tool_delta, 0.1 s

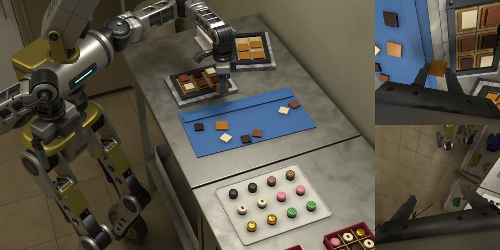R -359 1014 989, 0 100 0, 59 0 81, 110. L 67 1253 1508, -1 100 -1, 2 1 100, 40. Base. Camera 1329, -3 69 72, 100 4 0

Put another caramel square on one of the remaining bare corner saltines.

R500500500500500500500 L487552500500499499496 B500500500
